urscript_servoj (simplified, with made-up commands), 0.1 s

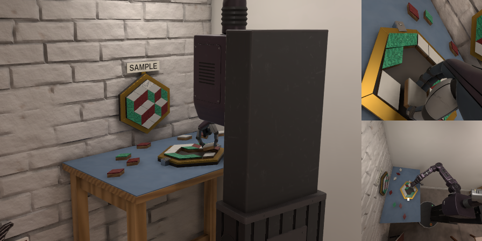R joints 78 65 -105 106 70 -38 8, 459 -231 57, -8 -12 -99, 75 64 -14, 32, tips 13 16 105, 20 61 105, 6 60 106, -8 34 50, -18 34 46. Torso joints 729. Base. Camera -828 720 494, 82 -53 -21, -54 -84 0
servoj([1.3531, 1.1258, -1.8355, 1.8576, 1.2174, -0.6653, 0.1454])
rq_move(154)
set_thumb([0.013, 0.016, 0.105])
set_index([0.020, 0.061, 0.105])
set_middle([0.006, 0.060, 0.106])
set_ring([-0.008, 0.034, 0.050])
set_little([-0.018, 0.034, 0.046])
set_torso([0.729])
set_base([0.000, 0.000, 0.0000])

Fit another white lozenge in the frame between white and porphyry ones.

servoj([1.3307, 1.1304, -1.8303, 1.9189, 1.0128, -0.6960, 0.2791])
rq_move(201)
set_thumb([0.014, 0.023, 0.104])
set_index([0.019, 0.057, 0.105])
set_middle([0.005, 0.056, 0.105])
set_base([0.000, 0.000, 0.0002])
